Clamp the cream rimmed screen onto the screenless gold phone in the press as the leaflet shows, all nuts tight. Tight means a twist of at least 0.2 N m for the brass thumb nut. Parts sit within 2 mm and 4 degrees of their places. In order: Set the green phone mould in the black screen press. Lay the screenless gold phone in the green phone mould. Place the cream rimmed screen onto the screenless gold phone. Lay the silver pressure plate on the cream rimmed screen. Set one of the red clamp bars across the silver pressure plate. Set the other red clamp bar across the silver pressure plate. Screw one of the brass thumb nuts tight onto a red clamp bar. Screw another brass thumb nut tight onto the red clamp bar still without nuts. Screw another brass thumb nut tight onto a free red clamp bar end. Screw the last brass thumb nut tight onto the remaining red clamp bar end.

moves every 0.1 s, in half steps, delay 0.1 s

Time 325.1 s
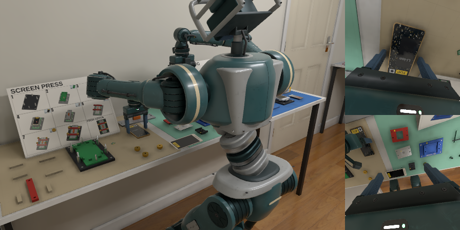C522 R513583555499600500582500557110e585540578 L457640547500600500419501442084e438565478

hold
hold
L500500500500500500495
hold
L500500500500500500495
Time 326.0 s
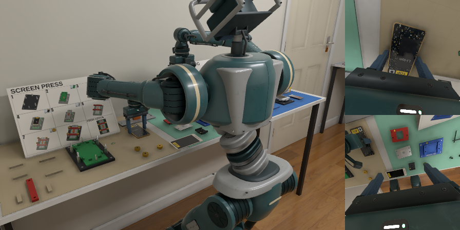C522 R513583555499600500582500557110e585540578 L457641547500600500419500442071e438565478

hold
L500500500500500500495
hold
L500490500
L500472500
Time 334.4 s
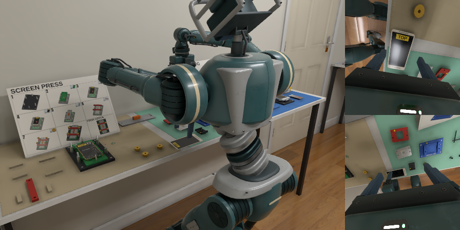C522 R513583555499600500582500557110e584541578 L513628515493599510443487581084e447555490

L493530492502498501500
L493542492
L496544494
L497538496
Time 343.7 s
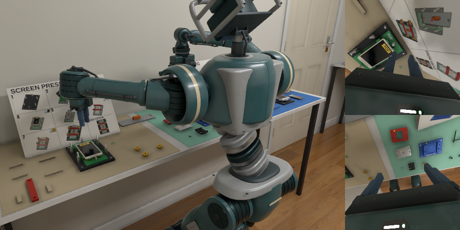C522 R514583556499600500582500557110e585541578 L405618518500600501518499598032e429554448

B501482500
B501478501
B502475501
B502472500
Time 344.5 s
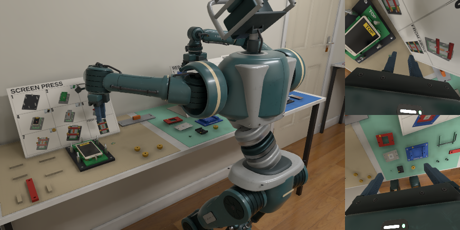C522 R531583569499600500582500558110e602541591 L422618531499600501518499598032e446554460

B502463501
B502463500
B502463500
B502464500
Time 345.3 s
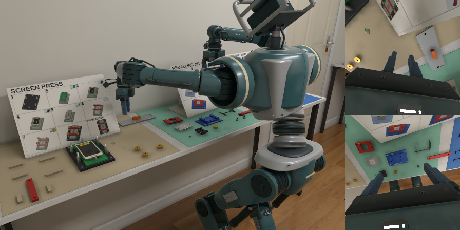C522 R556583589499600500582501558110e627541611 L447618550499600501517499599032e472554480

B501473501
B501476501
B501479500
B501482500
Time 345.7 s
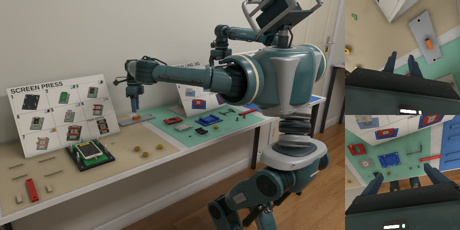C522 R565583596499600500581501558110e636541619 L457618558499600501517499599032e481554487

B501486500
B501490500
B500494500
hold
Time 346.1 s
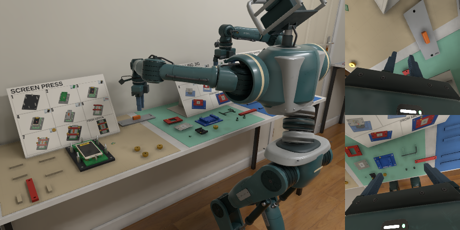C522 R570583601499600500581501558110e641541623 L462618562499600501517499599032e486554491

hold
hold
hold
hold
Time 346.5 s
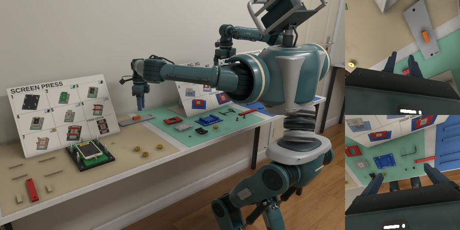C522 R571583601499600500581500558110e642541623 L462618562499600501517499599032e487554492

L497500512500488500500
L493500528500472500500
L489500546500454500500
L485498559500440500500
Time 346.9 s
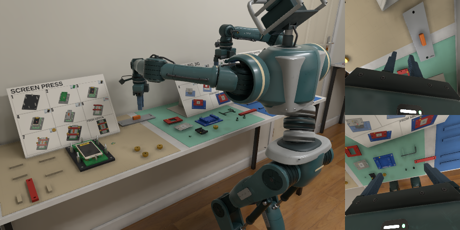C522 R571583601499600500581500558110e642541624 L461618566500600501502499600032e487554495

L481498566500432500500
L481500566500432500500
L485512553500446500500
L492526536500464500500
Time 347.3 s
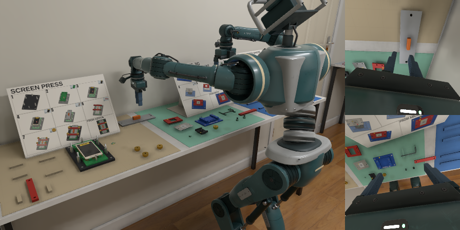C522 R571583601499600500581500558110e642541624 L457618580500600500454500589032e492556513

L496534518502482501500
L497532505
L498520499
L500510500
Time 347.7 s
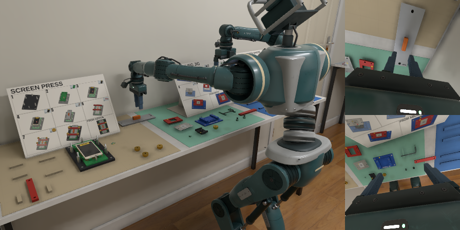C522 R571583601499600500581500558110e642541624 L456624583500600500444500583032e495560520

hold
hold
hold
L496518500
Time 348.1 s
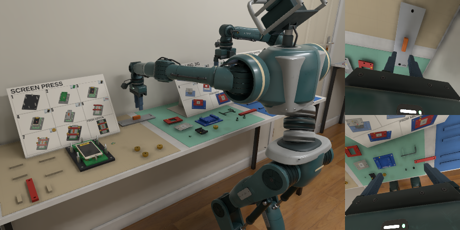C522 R571583601499600500581500558110e642541624 L456625583500600501444500583032e495561520

L491536500497498501500
L491548500
L494548499
L496542498
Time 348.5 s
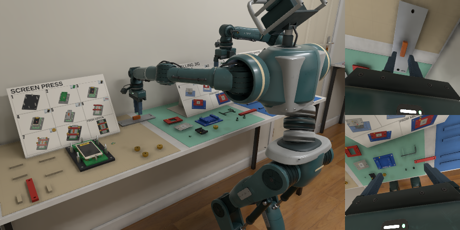C522 R571583601499600500581500558110e642541624 L455633583500600499443501582032e497565523

L498530499
L499518502
L499508502
L500504500
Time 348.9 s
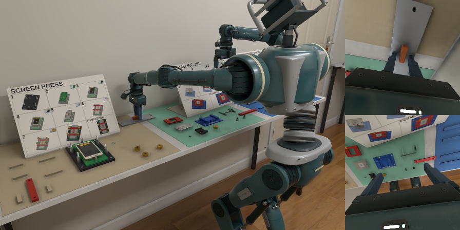C522 R571583601499600500581500558110e642541624 L454639583500600499443500582032e498569525

hold
hold
hold
L500500500500500500468
hold
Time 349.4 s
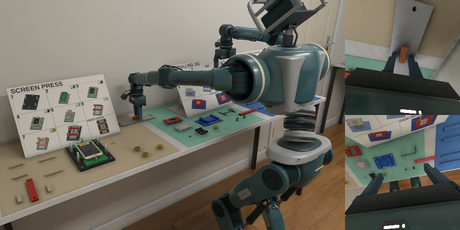C522 R571583601499600500581500558110e642541624 L454640583500600499443500582032e498569525

hold
hold
hold
hold
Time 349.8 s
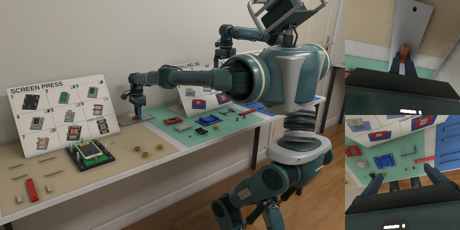C522 R571583601499600500581500558110e642541624 L454640583500600499443500582013e498569525

L500492500
L500474500
L500448500500498500500
L499428497
L500420482500494500500
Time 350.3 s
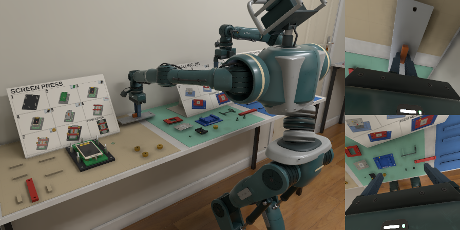C522 R571583601499600500581500558110e642541624 L454634583500600499443500582013e497566523

L496424458500486500500
L492444434500476500500e468458415
L490472411500470500500e467466404
L489490399500466500500
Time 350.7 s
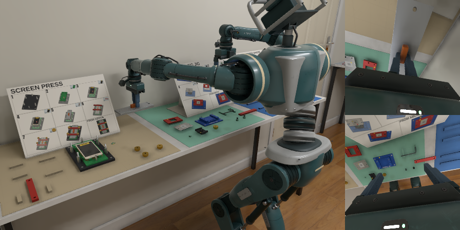C522 R571583601499600500581501558110e642541624 L453619575499600500434500575013e491556511

L489498395500462500500
L488498396500462500500
L490498397498464499500
L488498396498464499500
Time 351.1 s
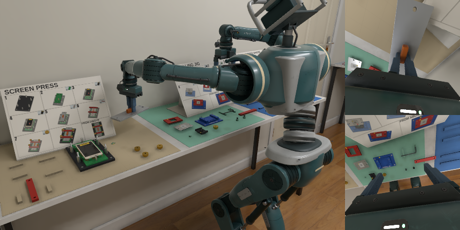C522 R571583601499600500581500558110e642541623 L451618552499600500416499555013e487554487

L485500397500462500500
L475498399500460500500
L465498403500456500500
L454496411500452500500
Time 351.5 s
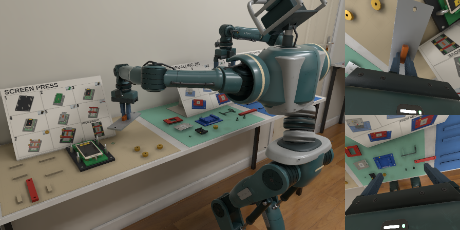C522 R571583601499600500581500558110e642541623 L448618529500600500404500528013e488556467

L443498417500448500500
L432498425500446500500
L422498431499446502500
L418498440499446502500e491492533
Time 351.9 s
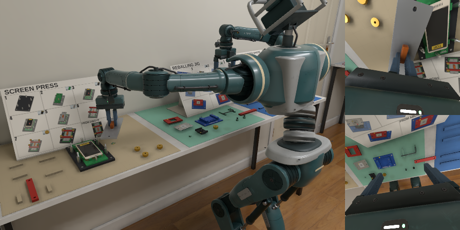C522 R571583601499600500581500558110e642541624 L435618510500600500401500489013e490558460

L418498445499448502500
L427500454499454502500
L442508463499464502500
L460516476499476502500
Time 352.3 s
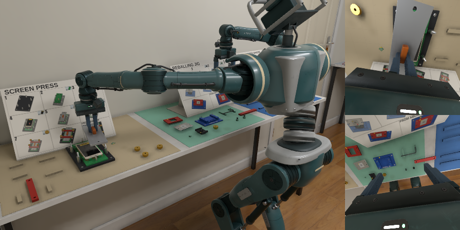C522 R571583601499600500581500558110e642541623 L418618497500600500413500451013e487557470

L483522489
L496524500
L499522502500500500500
L502516501
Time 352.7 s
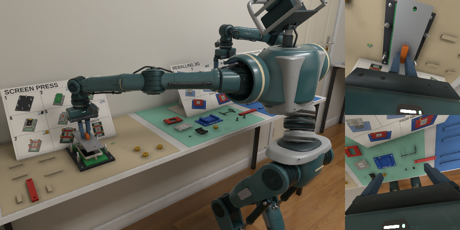C522 R571583601499600500581500558110e642541624 L413623494499600500419500442013e486561478

L502508501
L500504500
hold
hold
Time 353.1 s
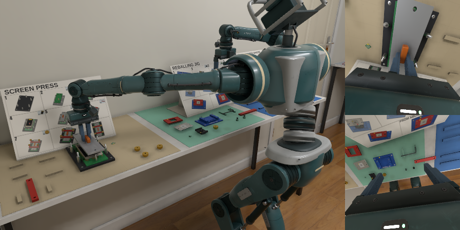C522 R571583601499600500581500558110e642541623 L413626494500600500419500442013e486563479

hold
hold
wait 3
L501506498498500499500
L504512497
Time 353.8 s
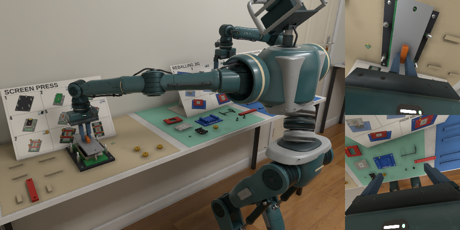C522 R571583601499600500581500558110e642541624 L413626494500600500419500442013e486563479

L504512497498502499500
L502508496
L500510500
L499512502
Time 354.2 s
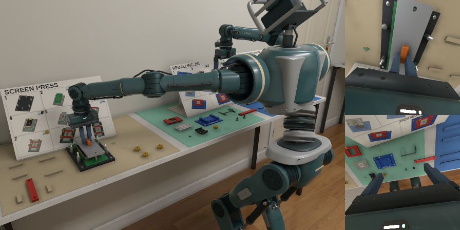C522 R571583601499600500581500558110e642541624 L413629494500600499418500442013e486564479

L500516500
L501516498
L500508500
hold
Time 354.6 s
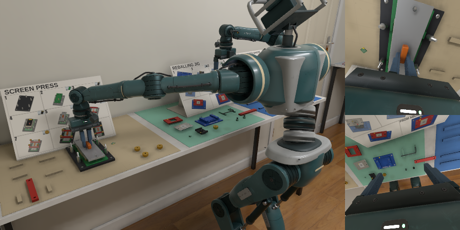C522 R571583601499600500581500558110e642541624 L413633494500600499418500442013e486566481

hold
hold
L502500501500500500515
hold
L501498498
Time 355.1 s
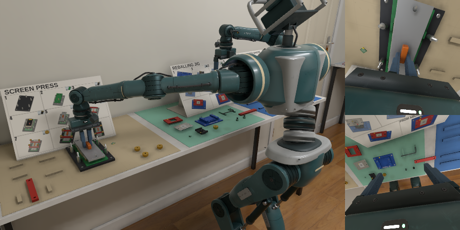C522 R571583601499600500581500558110e642541624 L413633494500600500418500442019e486567481

hold
hold
hold
R514504509 L500482500
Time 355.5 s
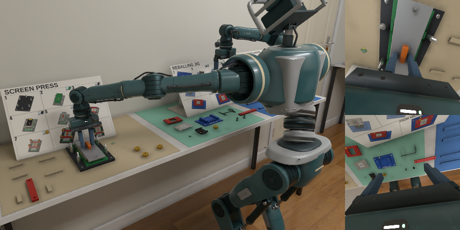C522 R571583601499600500581500558110e642541624 L413632494500600499418500442028e486566481

R530510521 L503460504500500500506
R550518535 L517440515500504500500
R564524547 L533434529500510500500
R572526553 L553452546500514500500
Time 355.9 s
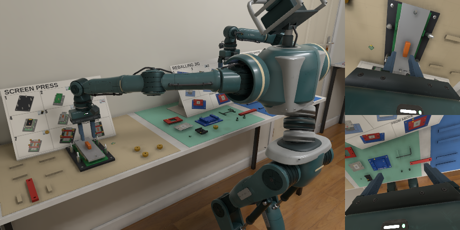C522 R579586607499600500581501558110e649543625 L416623496500600499417500444034e486561476

R578528555 L570476563500518500500
R579530556 L580492570501522498500
R579528558e585520490 L582498573501524498500e506492478
R579528558e583518485 L584502574501522498500
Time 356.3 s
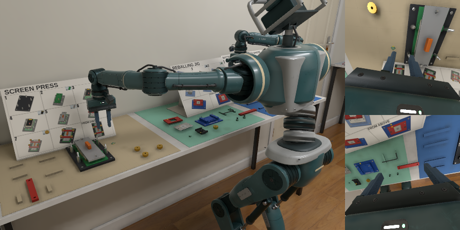C522 R596592619499600500581501558110e668550626 L431618510500600499410499457034e489557464

R579528558e578520480 L582502573499522497500
R578530555e571518477 L582502573499524497500
R577528557 L582502573501524498500
R579526558 L581500572501522498500
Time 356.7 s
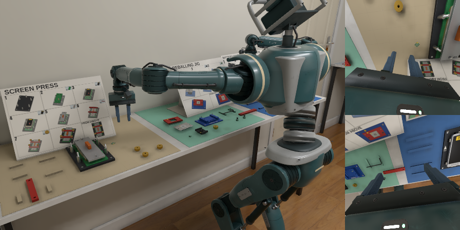C522 R614599632499600501581500558110e686554622 L449618526500600499404500474034e489556464

R579528558498500499500 L582500573501522498500
R577530557 L582502573501522498500
R574528554 L581502572501522498500e493488546
R564522547 L582500569501522498500e495482551
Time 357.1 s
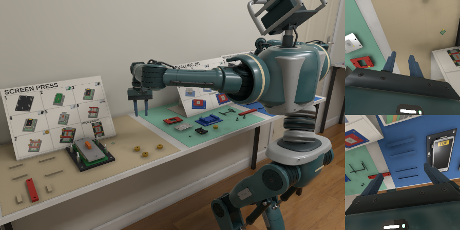C522 R631605645499600499581501558110e699558616 L467618543500600499400500491034e488554471

R552520539 L586500566500522500500
R537514529 L587500564500522500500
R524508518 L588500561501524498500
R512504508 L593502556501524498500
